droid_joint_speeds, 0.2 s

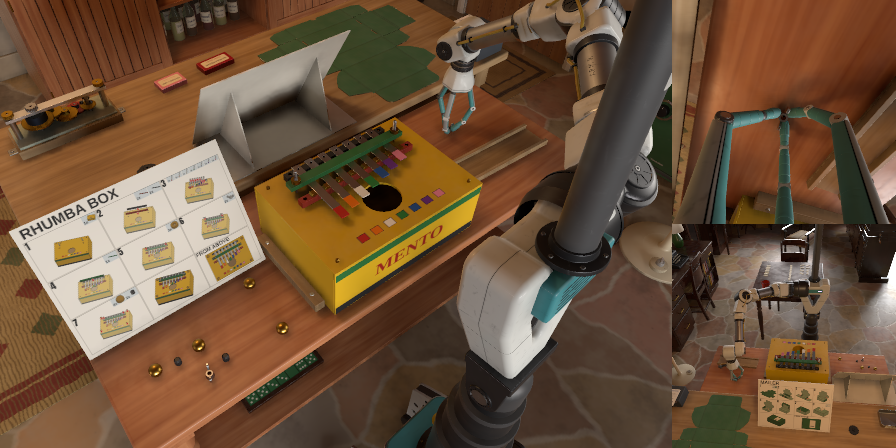R joints -60 129 25 76 122 -54 -166, 592 -567 771, 0 0 -100, -99 17 0, 11, tips 0 -12 199, 9 6 199, -10 7 199. Torso joints 294. Base. Camera -113 493 1759, 49 -43 -76, -66 -75 0

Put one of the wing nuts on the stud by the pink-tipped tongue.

[0.00, 0.00, 0.00, 0.00, 0.00, 0.00, 0.00, 1.00, 0.000, 0.000, 0.000, 0.000, 0.000, 0.000, 0.000, 0.000, 0.000, 0.000, 0.000, 0.000, 0.00]
